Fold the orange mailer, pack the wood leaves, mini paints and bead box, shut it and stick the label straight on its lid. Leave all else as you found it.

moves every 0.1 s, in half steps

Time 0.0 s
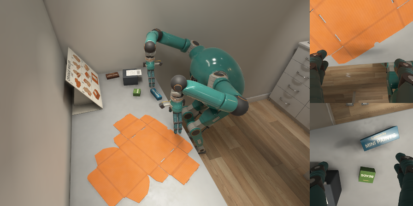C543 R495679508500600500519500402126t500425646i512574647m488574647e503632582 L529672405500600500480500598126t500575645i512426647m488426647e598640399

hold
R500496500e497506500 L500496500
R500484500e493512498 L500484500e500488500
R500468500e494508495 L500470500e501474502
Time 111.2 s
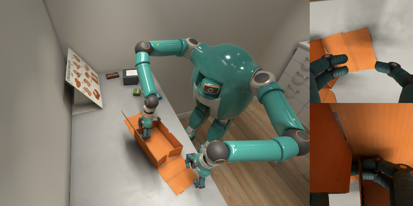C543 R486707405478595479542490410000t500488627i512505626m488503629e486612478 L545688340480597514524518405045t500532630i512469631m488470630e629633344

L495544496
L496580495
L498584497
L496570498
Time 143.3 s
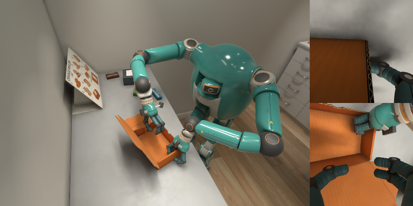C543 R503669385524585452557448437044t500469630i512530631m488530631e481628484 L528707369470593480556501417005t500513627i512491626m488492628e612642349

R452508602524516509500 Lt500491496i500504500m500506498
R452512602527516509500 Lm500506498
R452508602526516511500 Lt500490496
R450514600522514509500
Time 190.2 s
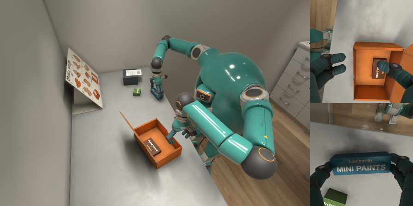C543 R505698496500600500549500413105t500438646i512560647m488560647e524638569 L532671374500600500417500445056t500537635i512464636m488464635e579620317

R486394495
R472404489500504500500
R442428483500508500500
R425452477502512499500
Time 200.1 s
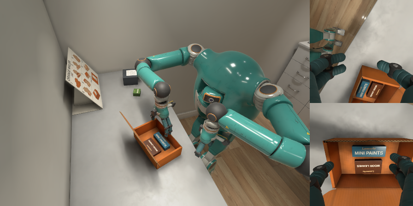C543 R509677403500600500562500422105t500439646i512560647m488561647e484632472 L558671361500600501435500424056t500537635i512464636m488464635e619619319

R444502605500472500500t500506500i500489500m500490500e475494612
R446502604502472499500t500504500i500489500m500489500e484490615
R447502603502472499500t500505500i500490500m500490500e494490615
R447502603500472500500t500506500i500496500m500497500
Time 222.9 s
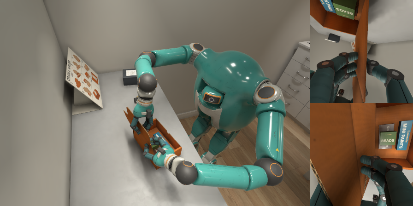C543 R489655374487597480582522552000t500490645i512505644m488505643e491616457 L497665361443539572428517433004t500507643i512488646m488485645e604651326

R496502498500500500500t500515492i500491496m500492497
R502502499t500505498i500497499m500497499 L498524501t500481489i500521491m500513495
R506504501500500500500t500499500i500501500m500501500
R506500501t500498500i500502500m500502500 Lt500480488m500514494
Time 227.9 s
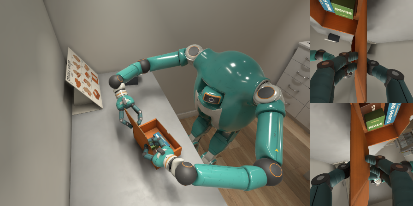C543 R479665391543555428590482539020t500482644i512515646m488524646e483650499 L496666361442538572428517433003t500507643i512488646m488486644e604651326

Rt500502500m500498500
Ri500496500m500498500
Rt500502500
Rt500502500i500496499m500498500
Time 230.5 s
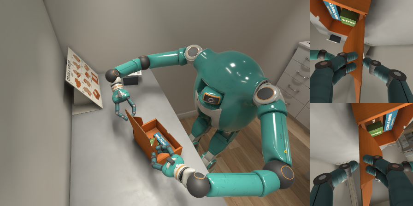C543 R469664405539557428592480535013t500484644i512512646m488516645e484648508 L507667350443539572431524432011t500512644i512484646m488482645e612650323

R443470553532528496500t500490501i500515500m500511501 L540538460533474470500t500520501i500484501m500482502
R451462525544538495500t500491501m500508501 L523550487541466461500t500523502i500482501m500480502
R456452505545546496500m500504501 L515550504545462456500m500487501
R460456500539552495500m500502501 L513552510545462456500t500509500i500492500m500496500e537510499
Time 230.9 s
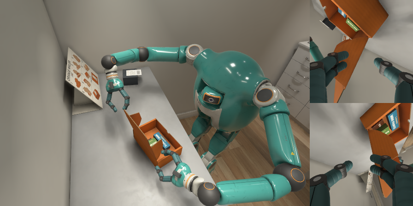C543 R458655410522576439596472499034t500474645i512525646m488525646e481634508 L512676347435535568462562431052t500535646i512467647m488463647e622653322

R463464498532558496500 L510540507536472468500e527504499
R465472497524564499500i500501500 L506522505518486484500
R468476494517566502500 L501506502
R470478493514568502500
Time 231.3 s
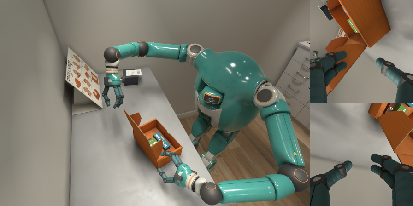C543 R451649409499585447586474456035t500474645i512526646m488526647e481623505 L513680348432534565476573436056t500537645i512464647m488464647e626653322

R471478492514568502500
R471478492516568501500
R477482493511552502500e503466460
R489492496506526501500
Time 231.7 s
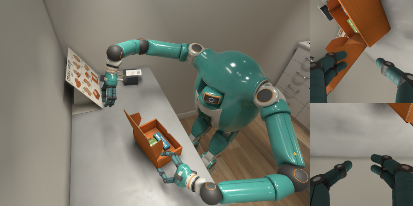C543 R445644408476589462557482420035t500474645i512526647m488526647e481616497 L513680348432534565475573436056t500537645i512464647m488464647e626653322

R496500501
R498504501500500500500
hold
R513500478500496500500
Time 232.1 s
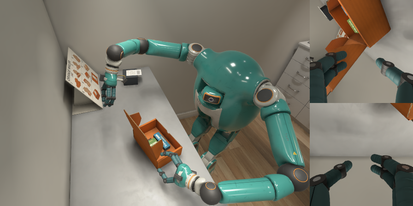C543 R444644408475590463555482418035t500473645i512526647m488526647e481615497 L513680348432534565475573436056t500537645i512464647m488464647e626653322

R534496442500492500500
R553494415502492499500
R569498405
R577500419
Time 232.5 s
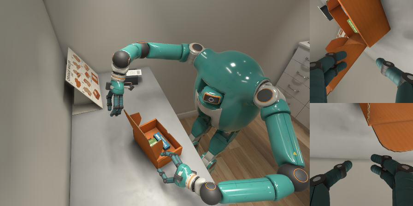C543 R455643392477590463558482421035t500473645i512526647m488526647e483614483 L513680348432534565475573436056t500537645i512464647m488464647e626653322

R574498449501500502500
R570494470503500500500e508484471
R571494474504500499500
R571494481506498498500
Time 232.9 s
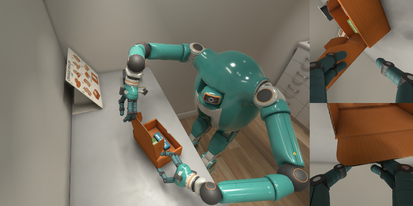C543 R473642383476591465558485420035t500474645i512526647m488526647e485612475 L513680348432534565475573436056t500537645i512464647m488464647e626653322

R572494493508498497500
R574494502509498496500
R575494503510498497500
R575500503510500497500
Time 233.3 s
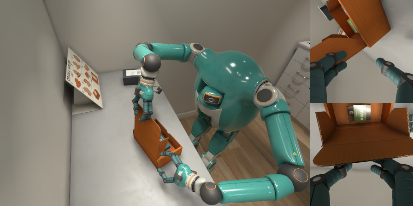C543 R489641383479593472559489420035t500473645i512526646m488526647e487609470 L513680348432534565475573436056t500537645i512464647m488464647e626653322

R575510506512500496500
R578516506512498496500
R578518506510498497500e512492473
R574520504510500497500
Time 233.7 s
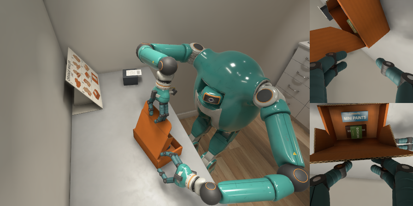C543 R506644385481596479559494419035t500473645i512526646m488526647e489608465 L513680348432534565475573436056t500537645i512464647m488464647e626653322

R568526504510500497500
R565532503510500497500
R562534503509500496500
R564548512508498497500i500501501 L487504510503498498500
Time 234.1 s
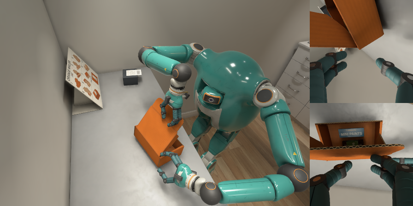C543 R520651386483597486559499419035t500474645i512525646m488526647e492609458 L513680348432534565476573436056t500537645i512464647m488464647e626653322

R566574530 L466512528508492491500
R561596541 L450520543513488488500
R552608539i500502501 L445520547515488486500
R540606530 L458516534512490489500
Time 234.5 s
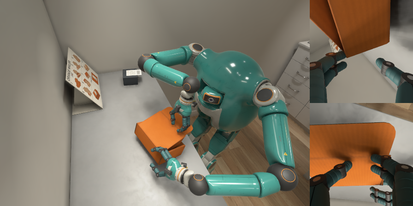C543 R532672394483598487559500419035t500474645i512526647m488526647e492619456 L502684357430534563487581442056t500537645i512464647m488464647e618656324

R527592519e499548498 L481506514
R514564509i500501500e500530500
R505530504
hold
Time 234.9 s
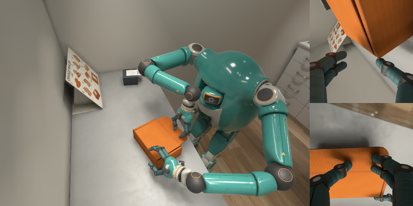C543 R535683396483598487559500420035t500473645i512526647m488526647e492627456 L501685358430534563489581443056t500537645i512464647m488464647e616656324

hold
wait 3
R497500500i500500499
hold
hold
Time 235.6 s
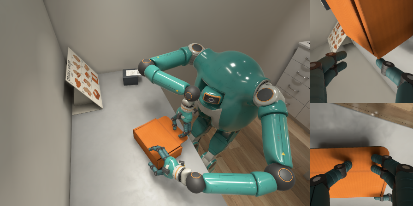C543 R535683396483598487559499420035t500473645i512527646m488526647e491627456 L501685358430534563489581443056t500537645i512464647m488464647e616656324

hold
R520514517500502500500i500499500 L504506525490506510500e502500499
R537530532500504500500 L507512545479512519500
R531538527i500499501 L515512539475514524500
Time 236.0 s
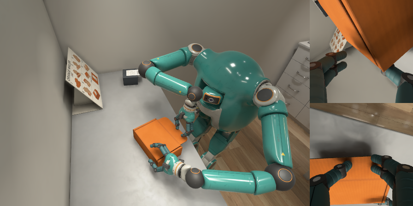C543 R539687400483598487558499419035t500474645i512526646m488526647e492629456 L502686364431534563478574436056t500537645i512464647m488464647e616656324

R515536514 L519508521474514525500
R505538504 L520510513472514526500
R498538501 L516510508472514526500
R496536501 L513516508474514525500
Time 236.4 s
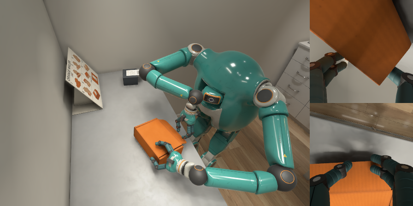C543 R541693401483598486558499419034t500474645i512526647m488524645e492633455 L505688366430534563461556427057t500537645i512462647m488464647e620660325

R496532498m500502502 L508512504477512523500i500502500e510510503
R499530498m500503502 L506506501485508514500e506502501
R499530498 L504504502492504506500i500502500
R496528498m500503501 L504506502
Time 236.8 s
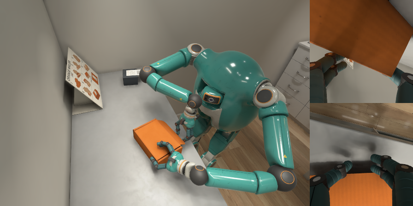C543 R541699401483598487558499419035t500474645i512526647m488526647e493637455 L506688367430534563451542423057t500538645i512463647m488464647e621662326

R495526496
R495516496 Li500503499
Lt500498500
R488498491
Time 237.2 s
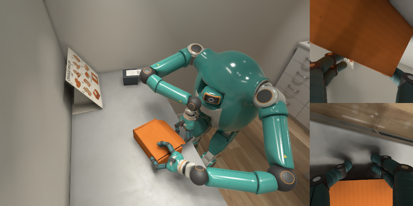C543 R541703401483598487558499419036t500474645i512526647m488528647e493639456 L506688367430533563451541423057t500538645i512463646m488464647e622662326

R480496487 Li500503500
R475488484m500499500 L501504502505498494500
R474478482m500498500 L501502502512496486500t500497500
R474468482 L501502502516494481500t500495500m500502500
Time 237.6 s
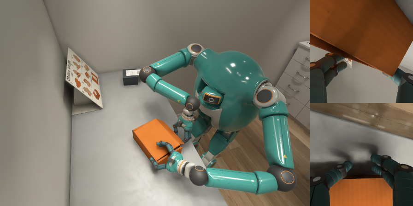C543 R538700399483598488559500420036t500474645i512526647m488527647e492638456 L506687366430533564455549425060t500541646i512464646m488464647e621661326

R475458484m500498499 L500502503517492480500t500490499i500506500m500506500
R479454486m500498499 L500502503519490478500t500483497i500511499m500511498
R483452488 L497504502519488478500t500480496i500514498m500512498
R483450488 L497504502519488478500t500485497i500513498m500506499
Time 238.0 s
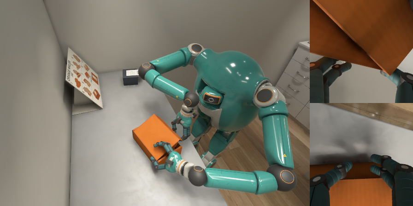C543 R535692397483598488559500419034t500474645i512526647m488524646e491633456 L505686365430533564468565431048t500534645i512463646m488475645e620659325

R482452486 L497502502519490478500t500492499i500510499m500499500e495482494
R478464484m500502500 L500502503516492481500t500497500i500507500m500494501
R474480482 L500504503510492487500t500499500i500505500m500493501
R473492481 L501506504506496491500t500501500i500504500m500494501
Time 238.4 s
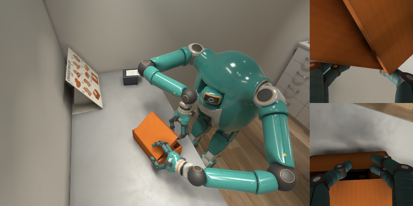C543 R531686395483598488559500419034t500474645i512526647m488524646e491629457 L504685365430533564479575438051t500534645i512463646m488470646e618657324

R477496483m500503501 Lt500501500i500503500m500496501
R483498488 Lt500502500i500502500m500497500
L504508505499500498500
Rm500503501 Lm500498500
Rm500504501 Lt500501500i500501500
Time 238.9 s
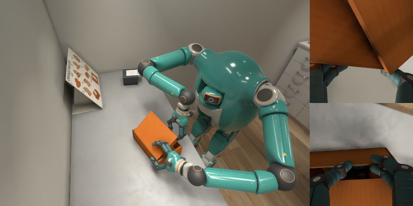C543 R529686393483598487559500419034t500474645i512526647m488525646e491629457 L504685365430533564480576438054t500536645i512463646m488466646e618657324

L505510506497500500500
R493498498498500501500 L509510508492502503500t500501500m500499500
R494498499498498501500 L514512509487504510500
Rm500504501 L516516511484506512500t500499500
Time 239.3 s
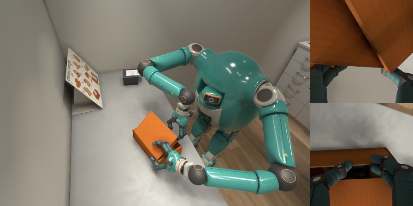C543 R529686394483598487560500420034t500474645i512526647m488525646e490628458 L504685365429533562477572435056t500537645i512463646m488465646e620657324

Rt500499501m500504501 L514520512482510513500t500500501m500499500
R493498498500502500500t500498501 L514524512478512514500
R494498499 L509516506476512518500
R500496500 L507512502479512519500i500502501e505506504
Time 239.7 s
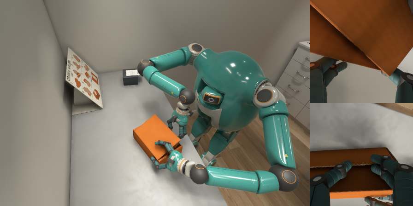C543 R529686394483598487560500420036t500473646i512526647m488527647e490628458 L506687366429533562465559427057t500537646i512463646m488465646e621660325

R505496504 L507514502479512516500e504506502
R512494509t500500499 L508516501479510516500i500503500e505510504
R516490511 L510520503479510516500
R521480514m500499500 L508516501479510516500
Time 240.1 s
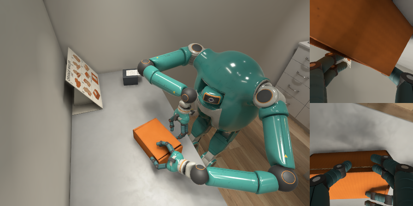C543 R532685396483598487560500420037t500473645i512526647m488529647e490628458 L506688367429534562453543423056t500537646i512463647m488464646e622661326

R525478516m500498499 L507512500481510514500
R516484511m500497499 L504510499486508511500i500503499
L504514499492504506500i500504499
Rt500500501
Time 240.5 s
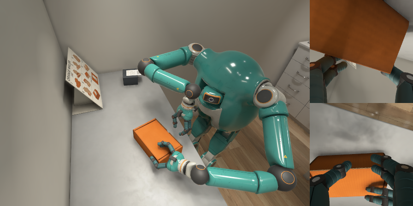C543 R535682399483598487559500420036t500472645i512526647m488527646e491626457 L507688367429533562446532422057t500537646i512462647m488464646e623663326

L506516498496502498500i500505500
hold
hold
Li500506499
hold
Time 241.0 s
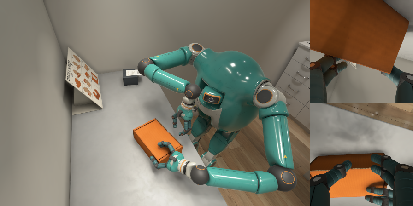C543 R535682399483598487559500420036t500472646i512526647m488526646e491626457 L507688367429533562446532422057t500537646i512463647m488464646e623663326

R491478502497502500500t500505500i500495500m500495500 L515494496492502496500t500494500i500506500m500505501
R475436504493506500500e488458527 L527456492486504491500i500505500m500505500
R446424511484512499500t500502499i500499499m500499500 L545432483475508484500t500499499i500505500m500505500
R412452519474520499500t500505499i500496499m500497500 L573442477464512472500i500505500m500505500
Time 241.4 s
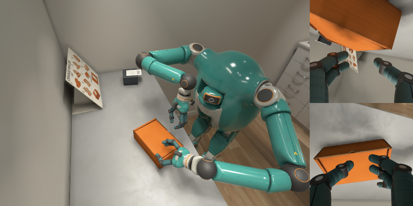C543 R527670400482596479554492416029t500477645i512522646m488523646e488620464 L515679364435548560446526420048t500534646i512468647m488469647e626651322

R388484525469526499500t500501500i500499500m500498500 L594468472455514464500i500505500m500505500e536378475
R383492524467526500500 L599480468453514461500t500501500i500505500m500505500e533390487
R383494524467526500500 L599484468453514461500i500505500m500505500e528410497
R383494524467526500500 L600482467453514461500i500505500m500505500
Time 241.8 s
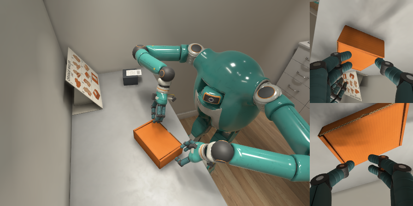C543 R501668404477589460536470412026t500478646i512521647m488521646e481623491 L537675357459581542443513419043t500535645i512474647m488475647e633628319

R384500525467526500500 L600488470453514461500i500505500m500505500
R383496524466528501500 L599486468451514459500i500505500m500505500
R385496527466528501500 L597486469451514459500i500505500m500505500
R387498533464530499500 L600488470451514459500i500505500m500505500
